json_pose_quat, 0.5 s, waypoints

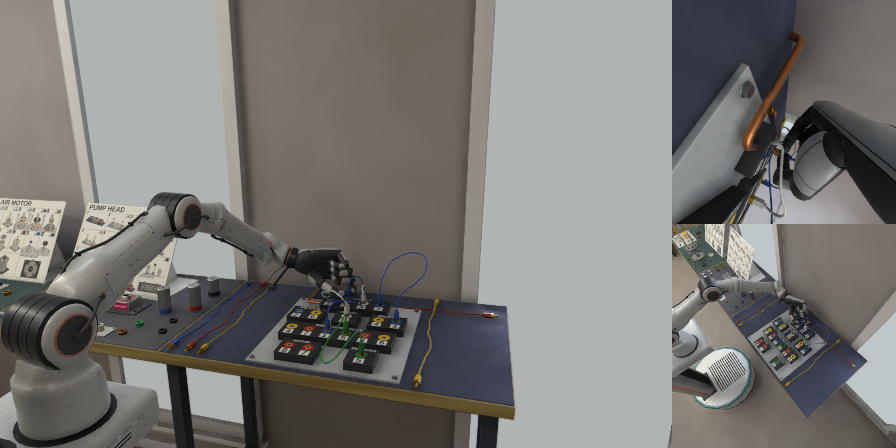R 747 -357 905, -48 -80 -35, 87 -49 -8, 0, tips 24 53 155, 26 78 158, 9 64 90, -14 61 80, -31 59 73. Base. Camera -541 -717 1477, 92 28 -26, 29 -96 -2
{"arm": {"position": [0.747, -0.357, 0.905], "rotation": [0.261, 0.696, 0.435, -0.508], "gripper": 0.000, "thumb": [0.024, 0.053, 0.155], "index": [0.026, 0.078, 0.158], "middle": [0.009, 0.064, 0.090], "ring": [-0.014, 0.061, 0.080], "little": [-0.031, 0.059, 0.073]}, "base": [0.000, 0.000, 0.000]}

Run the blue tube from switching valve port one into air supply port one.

{"arm": {"position": [0.743, -0.357, 0.893], "rotation": [0.259, 0.696, 0.436, -0.509], "thumb": [0.030, 0.086, 0.133], "index": [0.034, 0.046, 0.133], "middle": [0.009, 0.064, 0.089], "ring": [-0.014, 0.061, 0.079], "little": [-0.031, 0.059, 0.072]}}
